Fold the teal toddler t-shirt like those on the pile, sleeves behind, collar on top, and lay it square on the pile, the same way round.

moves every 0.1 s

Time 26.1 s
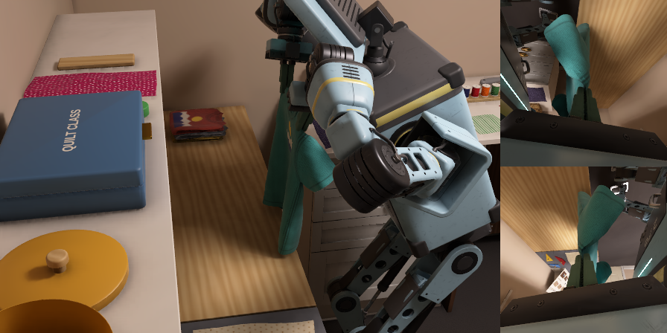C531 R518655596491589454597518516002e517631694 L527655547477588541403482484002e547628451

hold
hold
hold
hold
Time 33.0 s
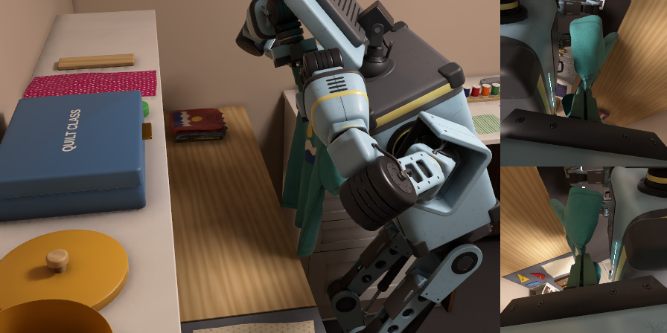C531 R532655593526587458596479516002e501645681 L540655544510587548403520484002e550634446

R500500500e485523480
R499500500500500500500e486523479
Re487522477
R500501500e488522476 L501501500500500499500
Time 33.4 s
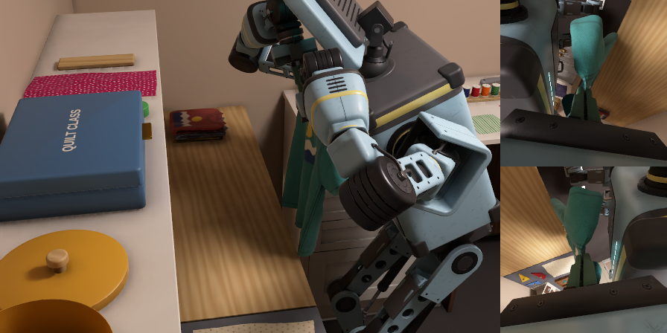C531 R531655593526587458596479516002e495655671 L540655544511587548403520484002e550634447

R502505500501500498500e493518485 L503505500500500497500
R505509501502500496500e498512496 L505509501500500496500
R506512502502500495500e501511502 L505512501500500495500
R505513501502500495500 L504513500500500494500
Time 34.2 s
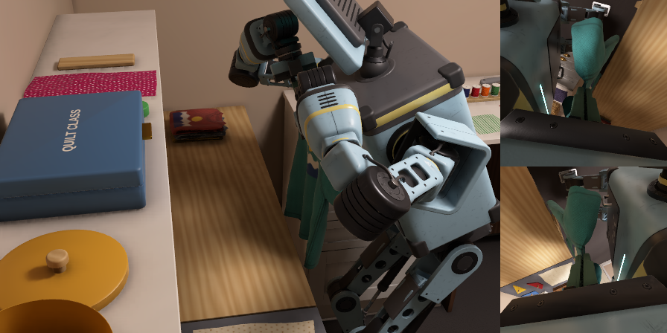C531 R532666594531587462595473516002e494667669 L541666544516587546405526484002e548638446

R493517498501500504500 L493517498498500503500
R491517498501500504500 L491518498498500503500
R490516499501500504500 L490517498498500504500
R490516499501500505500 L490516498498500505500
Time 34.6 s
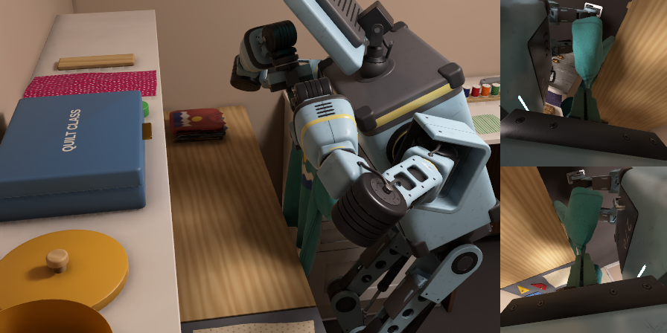C531 R529673593525590464597479516002e495671670 L537673543512589543404521484002e547641446

R488515498500500506500e504501508 L488516498497500506500e500501500
R486515497500501507500e505496512 L486516498497499506500
R484515497500501507500e504499509 L485515497497499506500
R483515497500501507500 L483515496498499506500
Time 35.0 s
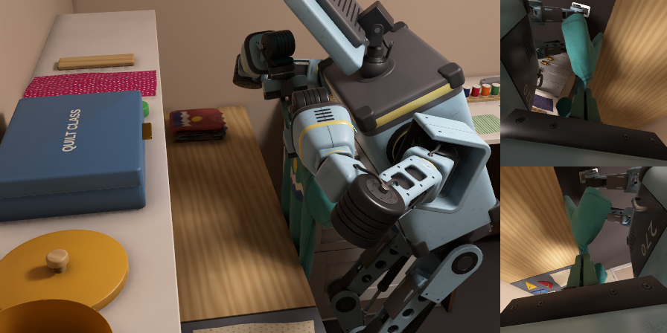C531 R523680592516592464598489515002e497671673 L531680542504592539402512482002e546642446

R481515496501501507500 L481515496498500507500
R480514496501501507500 L480515496497499507500
R479514497500501507500 L480516497497499507500
R479514497500501508500 L479515497497499507500
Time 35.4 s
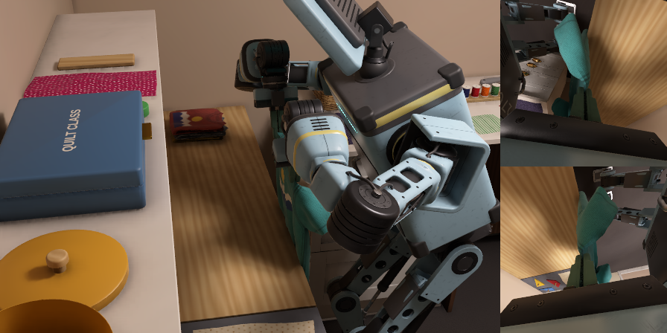C531 R514687590506593464599499514002e498675674 L522687541494593536402501481002e545645446

R479515497500501508500 L478515497497499507500
R479515496500500508500 L478516496497499507500
R479516497500501507500 L479517497497499507500e496503503
R479515498500502506500 L479516498497499506500
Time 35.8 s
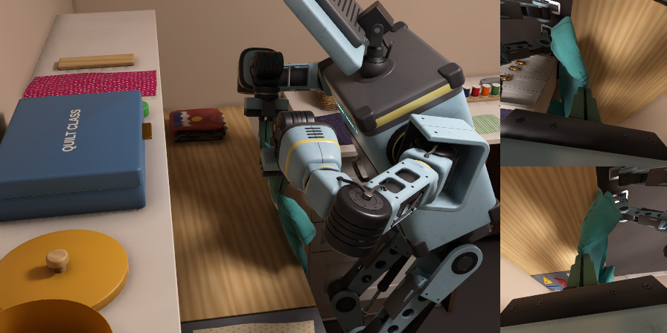C531 R505694589496593465599509513002e499678675 L513693539485594532402491480002e543648447

R479516499501502505500 L479516499498498505500
R479517500501502505500 L480518500498497505500
R478516500500503505500 L479517500498497505500
R478516501500503505500 L479517501498498504500
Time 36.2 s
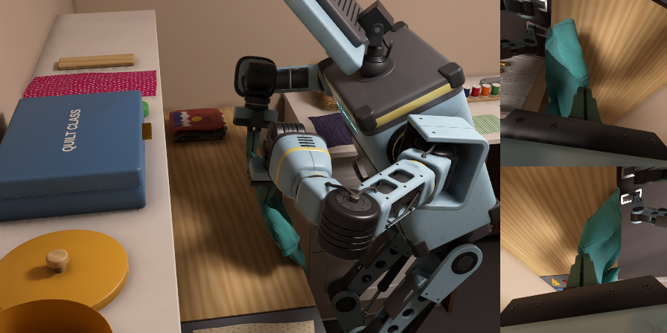C531 R495701589488593466598516509002e501682677 L504701539477593528404484477002e539651449

R478516501500503505500 L478517501498498504500
R478516501500503505500 L478517501498497505500
R478516501501502505500 L478516501498497505500
R478516501501502505500 L478517501498498504500e491505508
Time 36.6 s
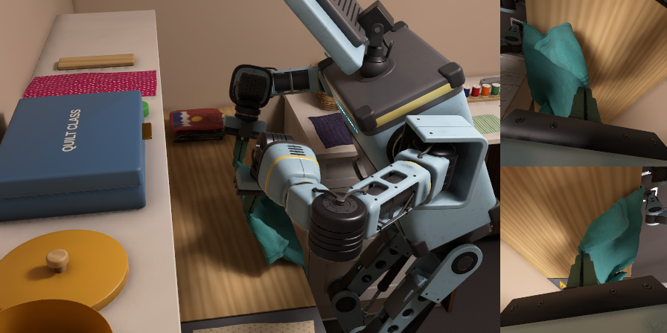C531 R486708589480593468597523507002e503685679 L494708540471592525406477474002e536655452

R478515501500503505500 L478516501498498504500
R478516501500503504500 L478516500498497505500
R478516499500503504500 L478516500498497505500
R478515498501503504500 L479516499498497504500
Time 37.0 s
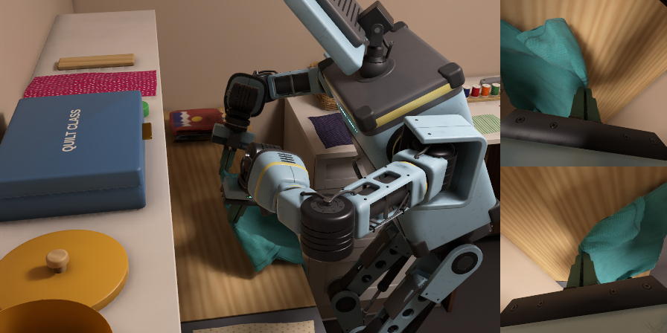C531 R477715590474591469596529503002e505688679 L485715540464591521409471472002e532658456

R478515498501503503500e501511494 L479516498498497502500
R479515498501503502500 L479516497498497501500
R479515497501504501500 L479516497498497500500
R479515496502504501500 L479516497498496500500
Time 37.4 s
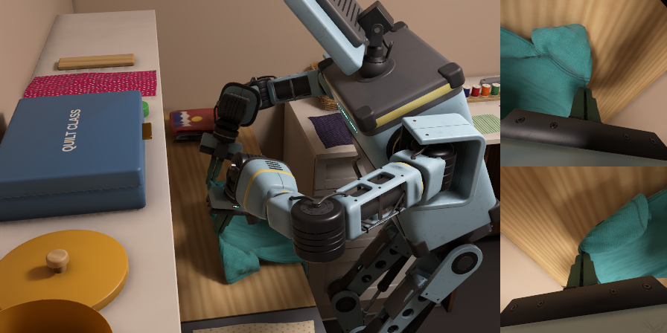C531 R467722589470591472595531499002e504692676 L476722539463591517410469468002e529661459

R479515496502504501500 L479515497498496501500
R480515496501503501500 L480514496499496501500
R480514496501503501500 L480515496499497500500e494504508
R479513496501504500500 L480514496498497500500
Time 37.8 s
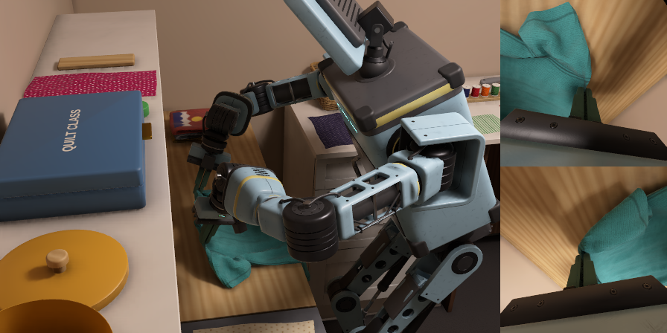C531 R459729587468592476595532495002e503694671 L467729537462592513412469464002e526664463

R479513496501504500500 L480512496498496500500
R480512496501503501500 L481512496498496500500
R481511497501503501500 L481512496499497501500
R481510497501503501500 L481511496499497501500
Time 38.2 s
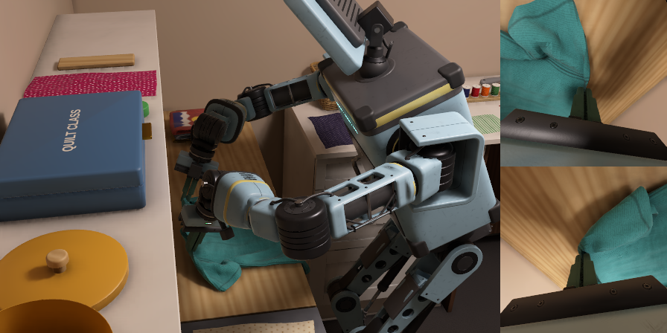C531 R450734586467592479594532491002e501695666 L458734536461592509414468461002e523667468

R481509496502503500500 L481510497499497499500
R481508496502503499500 L482508497499498498500
R482508497502502498500 L482508497499498498500
R483508498501502498500 L482507497499498499500
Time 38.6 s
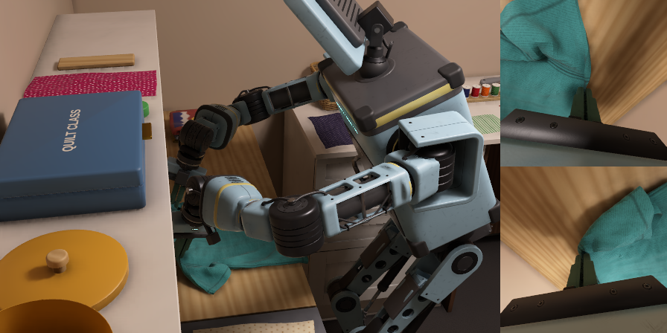C531 R442738584468593483595531489002e499695660 L451738534464593506414470458002e520669473

R483507497501502499500 L483506498499498499500
R483506497501502499500 L483506497499498498500e493500514
R484506497502502499500 L484506497499498498500
R485506498502502499500 L485505497499498499500
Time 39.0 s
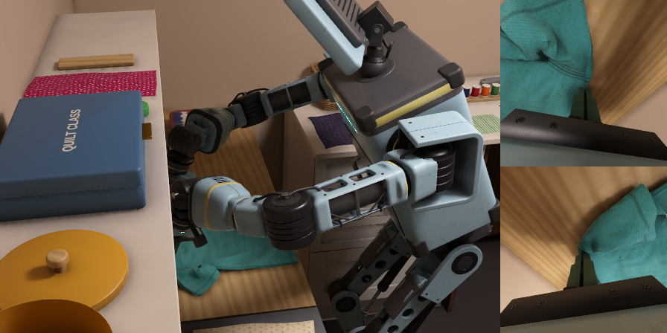C531 R435741583469594486595529486002e497694654 L443741533466594504415471456002e517670479

R485505498501502499500 L486505497499498499500
R486504497501501499500 L486504498499499499500
R487503498501501499500 L487504498499499498500
R489503498501501499500 L489503498
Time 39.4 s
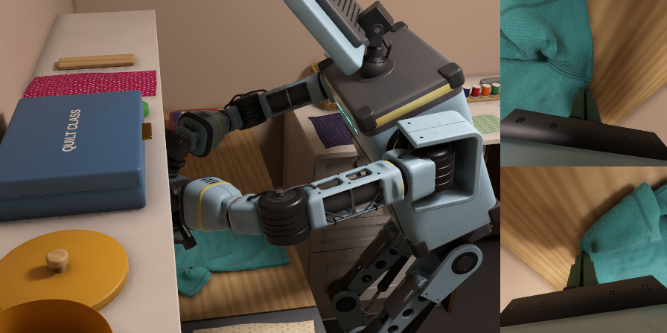C531 R429742582471595488595527485002e496693648 L438742532469595502415473455002e515672484

R494502499 L494502499500499500500
R498500499500501500500
hold
R500500500
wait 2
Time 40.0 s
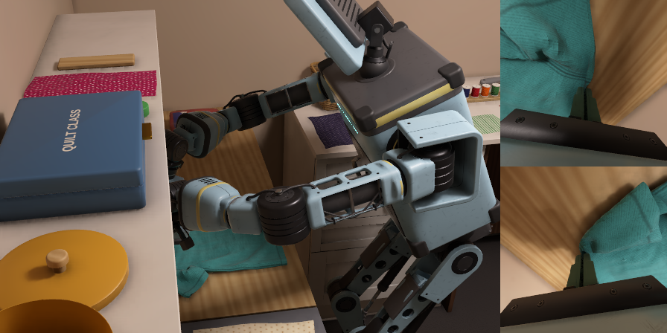C531 R428743582471595488595527484002e495693646 L437743532468595502415473455002e514673486

R498501500500500499500 L498501499500499498500
R496503501500500497500 L496503498500499496500
R495505501501500495500 L495505498501500496500
R495505501501500495500 L496505498501500496500
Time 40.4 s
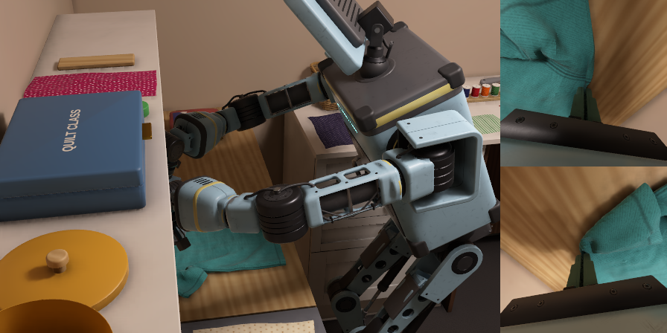C531 R427744582475596489596523485002e495692643 L435744531472596503414476454002e514674489

R497503500 L498503498
L499501499500500499500
hold
hold
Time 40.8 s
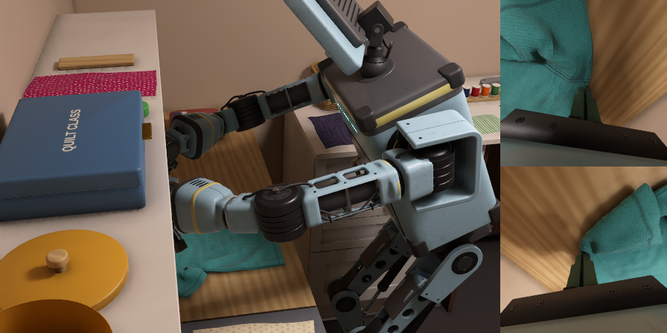C531 R426745582477597489596521485002e494691641 L435745531475597503414479454002e513674490

L500500500
R499500500500500500532 L500500500500500500532
hold
hold
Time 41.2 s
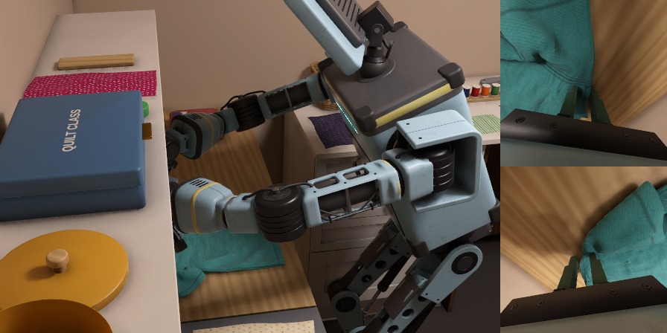C531 R426745582477597489597521485029e494691641 L435745531475597503413479454031e513674490

hold
hold
hold
hold
L499500500
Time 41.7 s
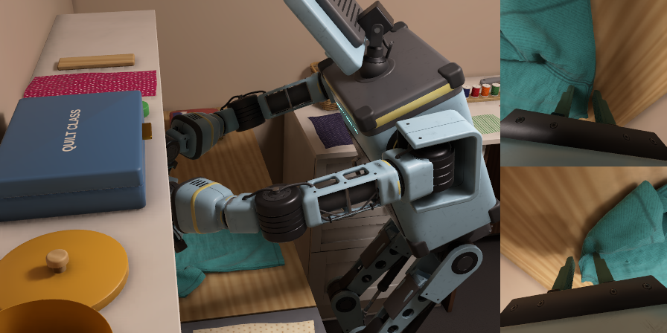C531 R426745582477597489596521485034e494691641 L435745531475597503414479454034e513674490

R499500500 L498499500
R498499500 L498499500500500501500
R495498500500500502500 L496498499499500502500
R491496500500500504500 L492496496499500503500
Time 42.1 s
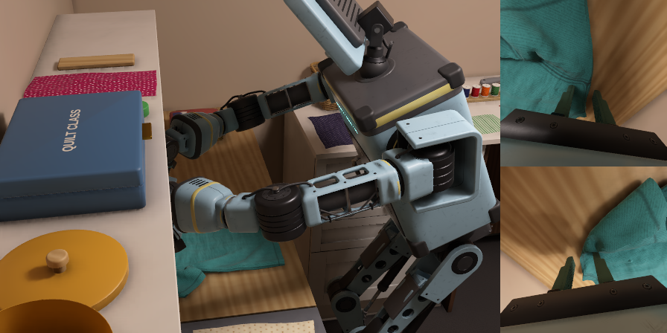C531 R424744582475596489596523485034e494691641 L433744531473596502414477455034e513674491

R489493501499500505500 L489493496499500505500
R492490501498501505500 L492491497500499505500
R497488501498503504500 L497489499500497505500
R501485500499504504500 L501485500500497504500
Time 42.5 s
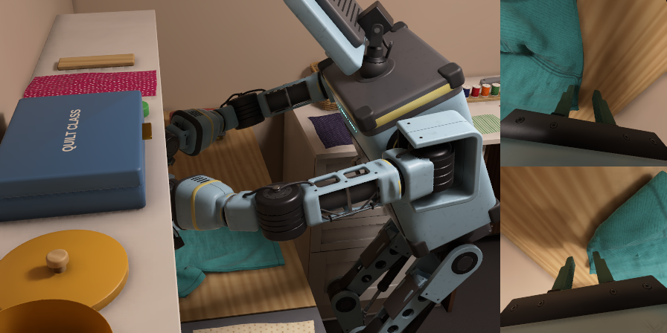C531 R422740582468594488594529482034e494690642 L430740530466594501417471452034e513673489

R502482500499503503500e499494510 L502482500501497504500e502487489
R503482501498503503500 L503482500501497503500
R505484502498503502500 L505484501501497502500
R507489503499504501500 L509487501501495501500
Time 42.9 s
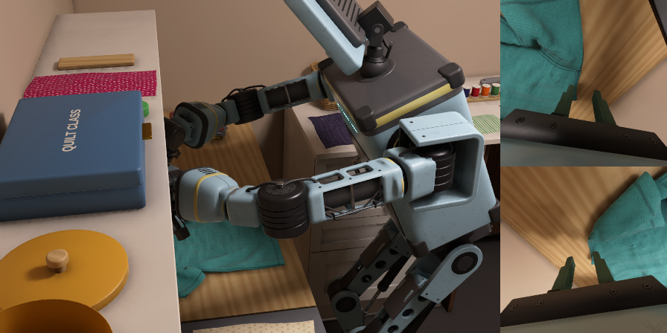C531 R423732583464592487592532477034e494688647 L432732530462593501421468448034e514668485

R507491504499506500500 L512489501501493500500
R509491504498507499500 L515489501502492499500
R510490506498508499500 L517488501502490498500
R511489506498508499500 L519487502503489498500
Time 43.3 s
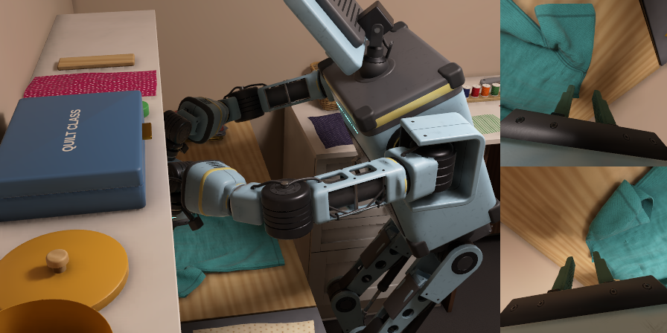C531 R427728585463592489589531466034e494689650 L439727530463593498428471437034e516665480

R512489506498509499500 L521486503503489498500
R513489507498510499500 L522485502503488498500e504488490
R513489508498511499500 L523486502503487498500
R513489508498511499500 L524487503503486498500
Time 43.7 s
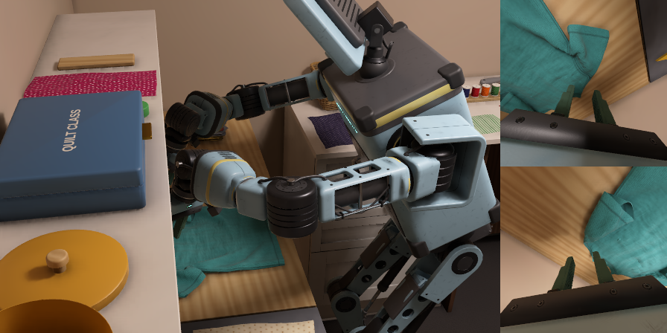C531 R433723588463592492583529452034e495689654 L449721531466594496440475423034e518660476

R513489508498511499500 L525488504503486497500
R513490508497511499500 L525489504504486497500
R513492508497511498500 L525490505504486498500
R514493508497511498500 L526491505504485498500
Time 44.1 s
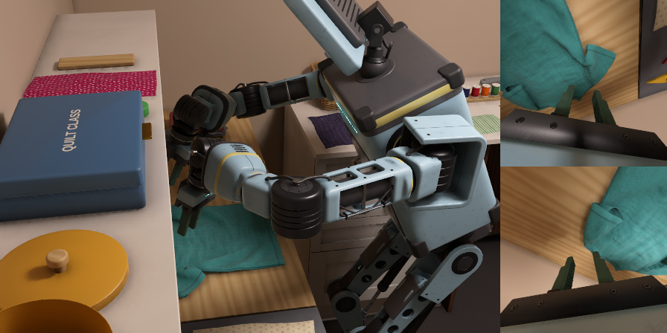C531 R438719591463593494574525437034e496690658 L460716533470595495458482411034e519658472

R514493508496511498500e503499509 L526492505504485497500e503494495
R513493508496511498500 L526493505504486497500e502494497
R512492508496511498500 L525493505504486497500
R512494507496510498500 L525494505504486497500
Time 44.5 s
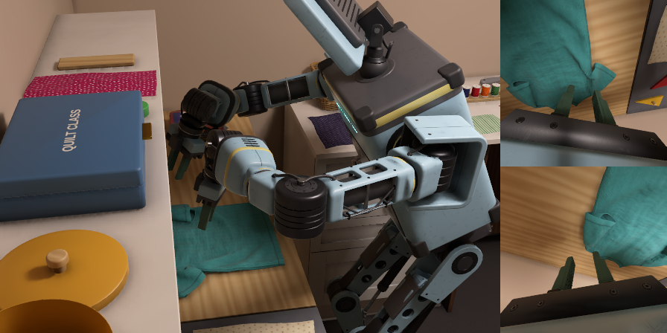C531 R444716594464593494563519425034e497690661 L471713535475597495477489403034e521656470

R511494507496509499500 L524493506504486498500
R511496508497509499500 L524495506504486498500
R510496507497509498500 L523496506503487498500
R509496506497509498500e502498507 L521496505503488497500
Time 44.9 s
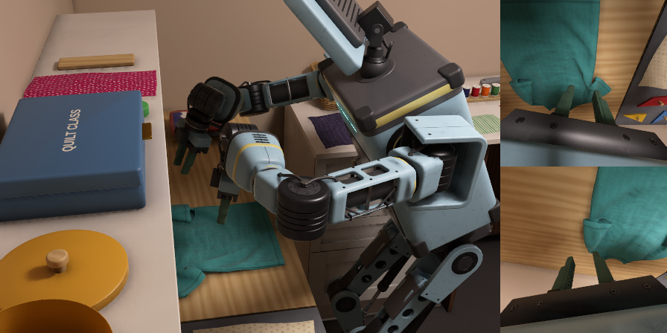C531 R449714597465594494552514416034e499691664 L481711538478598495497494400034e522656469

R509497506497508499500e502495509 L519497505503489497500
R508497506497507499500e502495509 L517498505503490498500
R507498505497507499500e501496507 L517499505503491499500
R506499504498506499500 L515500504502492499500
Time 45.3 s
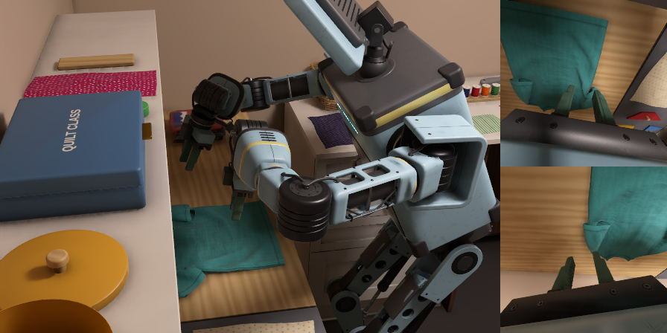C531 R452713600466594494542510410034e500689668 L489710540481598497512499401034e522656468

R505500503498505499500 L511500503502493499500
L506500502501496499500
L502500501
hold
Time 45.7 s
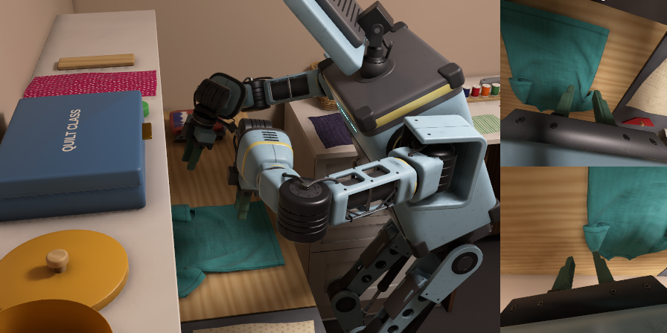C531 R453713600466594494540509409034e500690669 L491710541483598497517500401034e522657468

hold
R508500502500501499500e501494506 L494500503500501500506
R517500505500502498500e502490512 L489501506500502501500
R522501508500503498500e503488516 L486502508500503501500
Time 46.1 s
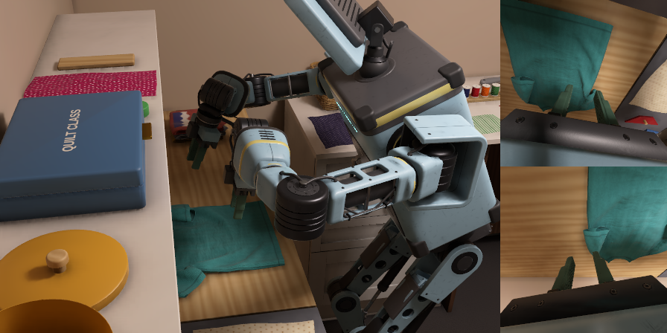C531 R457713602468594495538508408034e500688671 L488710542482598497515500401040e521656469

R524503508500504497500e504490516 L484502509500503501500
R525502507499504497500e505494514 L482502510500503502500
R527503507499504496500e506495514 L481503511500503502500
R529505508499504496500e506494514 L481504513500503502500
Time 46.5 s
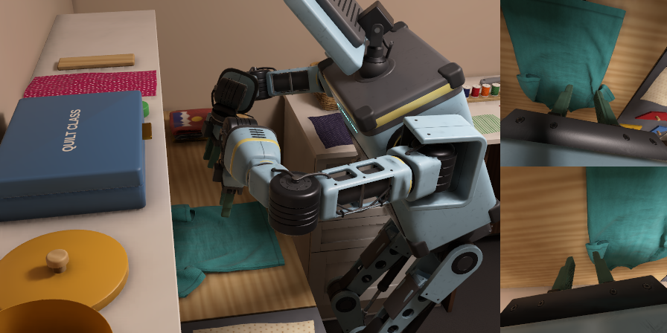C531 R469714605471596496532505405034e502685678 L480712547480598498510500401040e518657474

R528505508499505496500e506495512 L480504514500503502500
R528506507499505496500e505495511 L480506515500504502500
R527507505499505496500e505493511 L479506517500504502500
R525507503499505496500e504497507 L479507519500504502500
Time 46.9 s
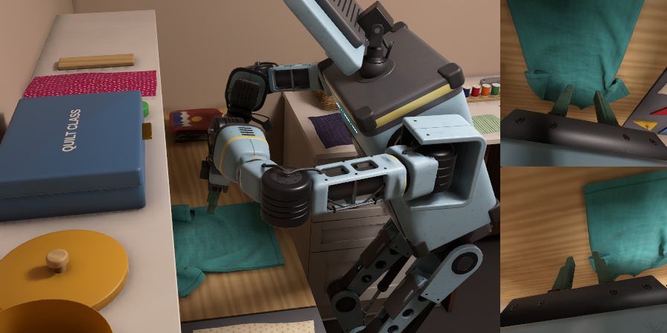C531 R481716608476597496525502403034e505682683 L471714554477597499505500400040e515659482

R523507503499505496500 L480506520500504502500
R523510501500504497500 L480509523500503502500
R522510499 L479509525500503501500e492502529
R522511497499501499500 L479510527500504501500
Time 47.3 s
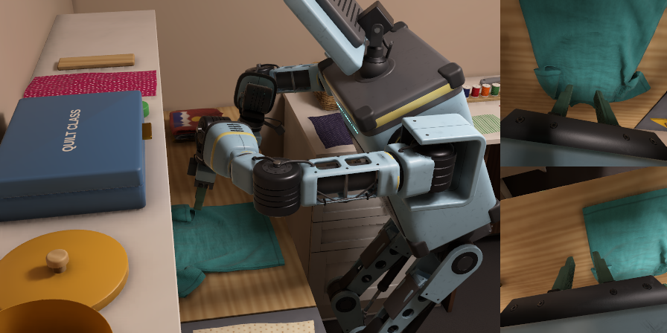C531 R490720608479598497520502402034e506684684 L462718564476597500499500400040e511660493

R521512497499502499500 L479510528500504501500
R520514496 L480513528500503501500
R517515495500501500500 L481513527500503501500
R514515496499501500500 L484514523500503501500
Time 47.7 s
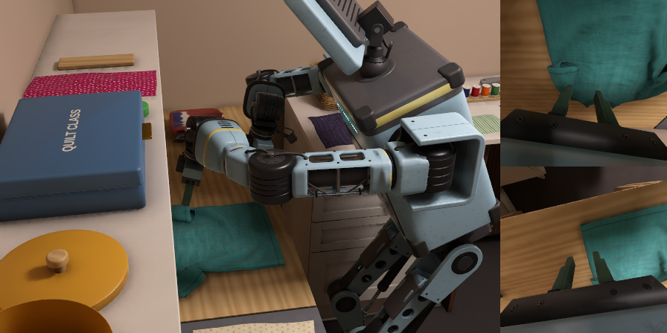C531 R498726606479598497518501402034e507688683 L454723576475597501494500400040e509664508

R511516497499501500500 L487514520500503501500
R507516497500501500500 L490515516501503501500
R504516497500501500500 L492516512501503501500
R502518498 L494518507
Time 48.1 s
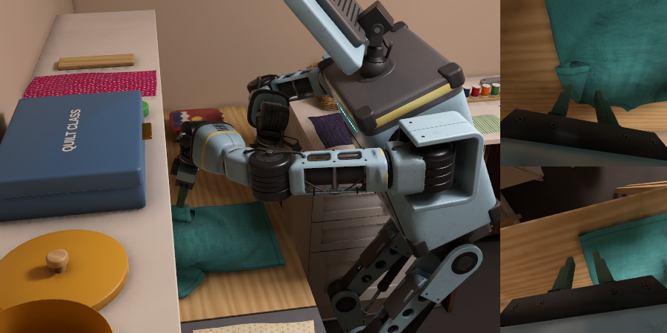C531 R501734605479598497517500401034e509693682 L450730582474597503490500400040e509668518

R500519499 L497519505
R500519500 L498519504
R500516500e504503502 L499517503e501506508
R500510500 L499510502
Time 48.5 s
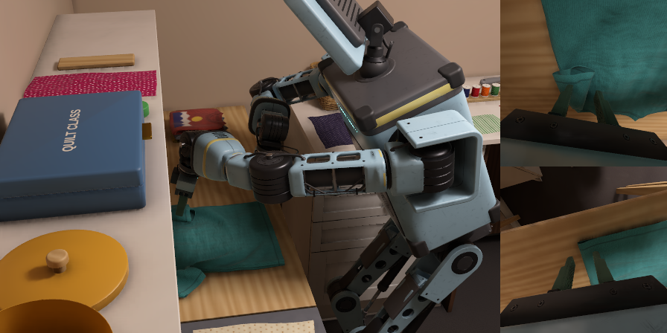C531 R501741605479598497517501401034e511696683 L449737583474597503490500400040e510672521

hold
hold
R500500500
L500500500
R500502500 L500502500
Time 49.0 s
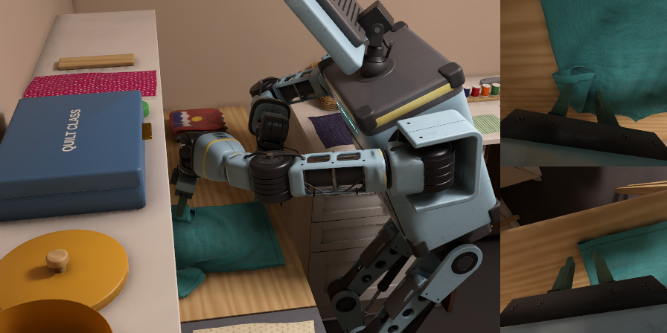C531 R501742605479598497517500401034e511696683 L449738583474597503490500400040e510672522

R499504500 L500505500
R499506500 L500507500
R499507500 L500508500
R500508499 L499508500
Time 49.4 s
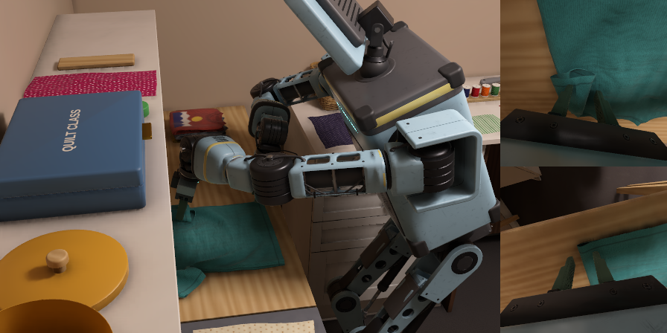C531 R501744605479598497517501401034e512697683 L449741583474597503490500400040e510674522

R500508499 L499508500
R500507500 L500509501
R499507500 L500509501
R499506500499501500500 L500507500
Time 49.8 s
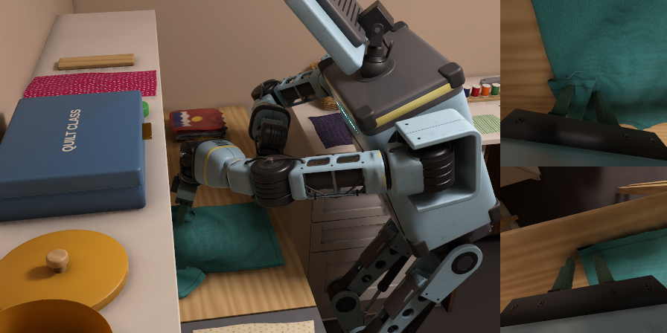C531 R501748605479598497517501401034e513698683 L448744584474597503490500400040e511676523

R499505500 L500505500
R500503500500500500500 L500503500
hold
hold
hold
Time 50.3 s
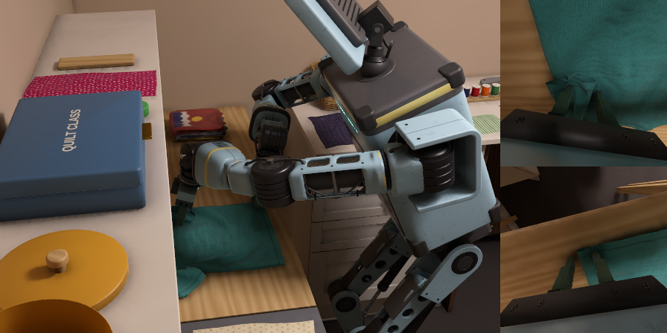C531 R501748605479598497516500401034e514699683 L448745584474597503490500400040e511677524

R500501500500500500492 L500500500499500500492
R500502500
R500502497500500500492 L500500500500500500492
R501502494
